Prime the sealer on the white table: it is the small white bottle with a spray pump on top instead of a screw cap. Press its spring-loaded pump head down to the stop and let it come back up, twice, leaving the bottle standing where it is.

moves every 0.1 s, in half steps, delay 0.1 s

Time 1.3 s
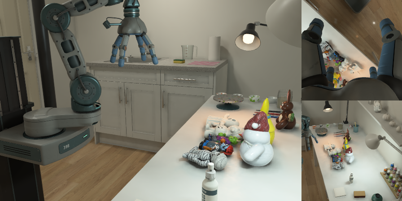C515 R478529517500600500540500592160t500407658i593500658m500593658r407500658e414490496

hold
Rt500508504i496500502m500496502r504500502
Rt500540511i480500508m500480508r520500508
Rt500574508i455500511m500455511r545500511
Rt500599489i443500509m500443509r557500509
Rt500586474i447500503m500447503r553500503
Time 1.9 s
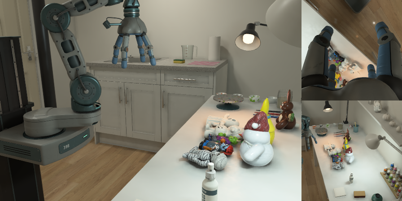C515 R478529517500600500540500592091t500458669i568500667m500568667r432500667e414490496

Rt500552476i467500499m500467499r533500499
Rt500521487i491500500m500491500r509500500
Rt500508494i498500499m500497499r502500499
Rt500498501i495500493m500486492r505500493
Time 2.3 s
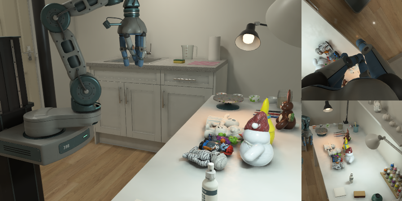C515 R478529517500600500540500592000t500521648i528500668m500533669r472500668e414490496

Rt500487506i490500477m500482476r510500477
Rt500483509i491500462m500488460r509500462
Rt500482508i497500465m500492463r503500465
Rt500486506i502500475m500491470r498500475
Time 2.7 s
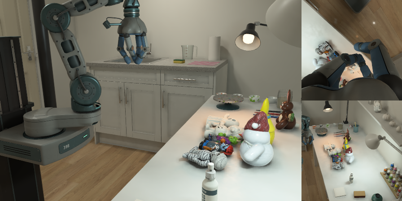C515 R478529517500600500540500592000t500511653i518500644m500527649r482500644e414490496

Rt500496501i503500491m500498485r497500491
Rt500495502i503500497m500501493r497500497
Ri501500497r499500497
R503500499
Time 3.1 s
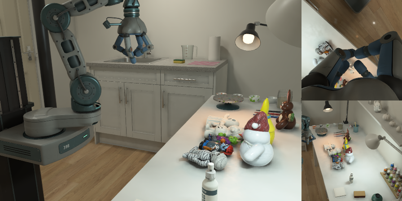C515 R478529517500600500540500592000t500502657i521500628m500521626r479500628e414490496

R514504497501496498500t500500501m500500499
R532512493501492496500
R552520485503488492500t500501500i500500499r500500499e519494507
R574528474502484488500e524494509
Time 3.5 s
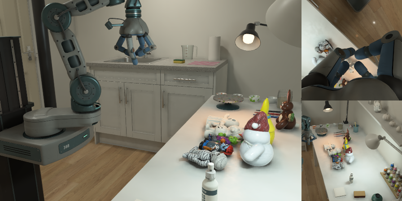C515 R481531516501600500538499593002t500500658i521500625m500521624r479500625e416490496

R590536458501480485500e533492508
R604544438496474482500e541492504
R612550415490472479500e547492500
R613558390484470479500e551494500
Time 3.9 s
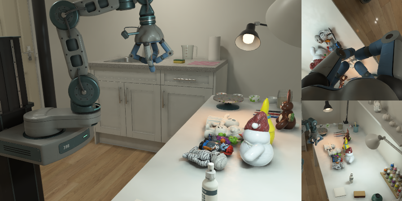C515 R502539506512599501520496598002t500500658i521500624m500521624r479500624e426487497

R606560368475468480500
R592560348468468482500
R574560333462468486500
R553556326458470493500
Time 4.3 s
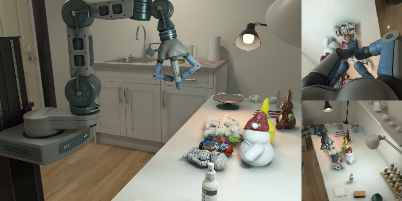C515 R524552478524596488498512599002t500500658i521500624m500521624r479500624e438487493

R532552331456472499500e548508475
R515544344457474506500e542508477
R502538360462478510500e535508474
R496528383467482509500e526508475
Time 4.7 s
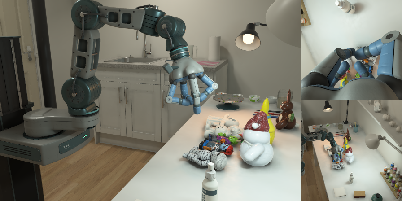C515 R530562443527591467478539589002t500500658i521500624m500521624r479500624e448489487

R489520413474486507500e518506481
R492512446483490506500e510504489
R495506473
hold
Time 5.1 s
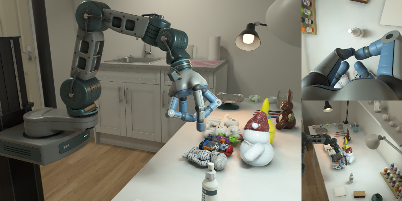C515 R529566427525586456467550580002t500500658i521500624m500521624r479500624e451490484

hold
hold
R501500498
R504504489
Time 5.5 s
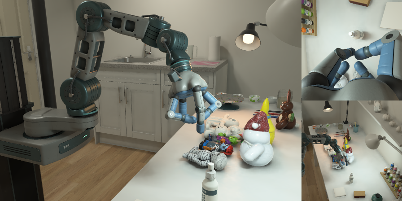C515 R529566426525586455467551580002t500500658i521500624m500521624r479500624e451490484

R509510476
R513518458
R517524447
R518532445
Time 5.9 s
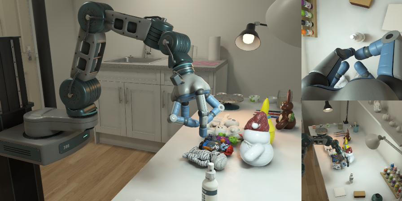C515 R531569420525586455467551580002t500500658i521500624m500521624r479500624e455492479

R516538450498500499500
R511538464
R508536479
R503532491
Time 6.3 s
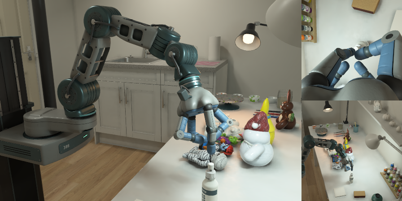C515 R534576411525586455467551579002t500500658i521500624m500521624r479500624e460495473

R501528498
R500524500
R499522502
R497522501
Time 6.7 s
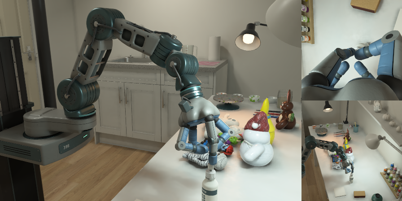C515 R534582410525585454468552579002t500500658i521500624m500521624r479500624e462496472

R497526501
R497530501
R497534501
R499532502
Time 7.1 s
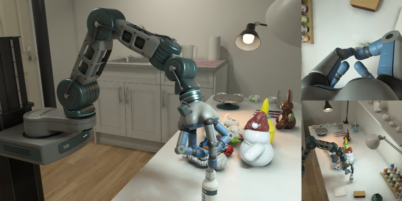C515 R534584410526585454468553579002t500500658i521500624m500521624r479500624e462497472

hold
Rt500501499
hold
R497528501
R498518499t500502499
R500508500t500503499
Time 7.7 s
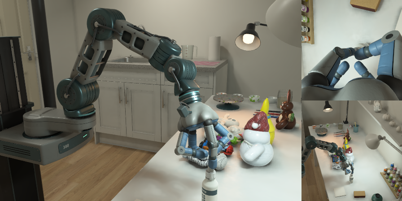C515 R534584410527584453469553579004t500499658i521500624m500521624r479500624e462497472

R500498500
R498492499t500503499
R500492500
R500488500
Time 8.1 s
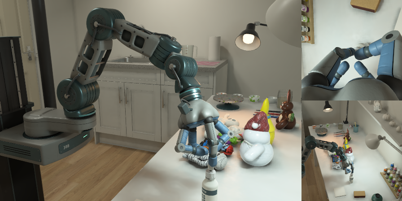C515 R534582410526585454468552579002t500500657i521500624m500521624r479500624e461496472

R500484500
R500486500t500500501
R500496500t500498501
R500508500
